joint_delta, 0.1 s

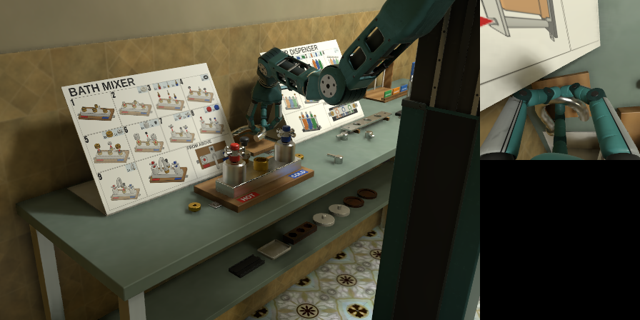R joints 102 35 64 -26 -57 -141, -92 -559 56, -7 -14 -99, 69 70 -15, 11, tips 0 -7 146, 7 4 148, -23 14 153. Torso joints 714. Base. Camera 985 364 526, -67 -64 -38, -69 72 1

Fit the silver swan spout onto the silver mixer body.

R454483590423434479504t500514491i475489481m543476466 B500500500
